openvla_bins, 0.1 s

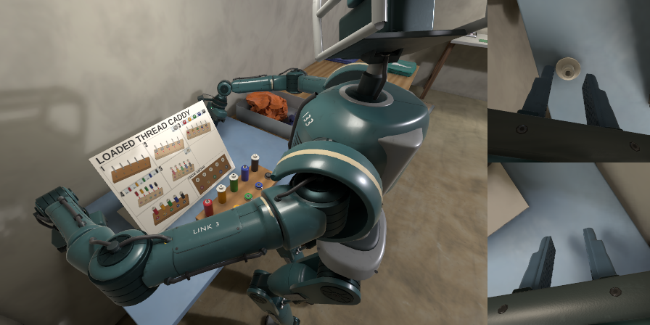R -162 -148 1057, -39 82 42, -52 -57 63, 34. L -415 246 644, 0 74 67, 85 -35 39, 34. Base. Camera 656, 0 -74 -67

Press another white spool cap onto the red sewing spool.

128 128 128 128 128 128 78 128 128 128 128 128 128 78 129 127 128
